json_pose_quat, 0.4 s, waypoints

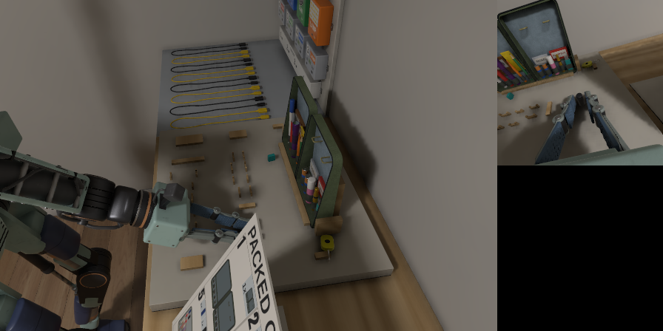R 569 -141 50, 87 -1 -50, -1 -100 0, 25. Base. Camera 538 -569 618, 8 73 -68, 99 -15 -4
{"arm": {"position": [0.569, -0.141, 0.050], "rotation": [0.004, 0.866, -0.003, 0.499], "gripper": 0.025}, "base": [0.000, 0.000, 0.000]}

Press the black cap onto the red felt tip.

{"arm": {"gripper": 0.009}}
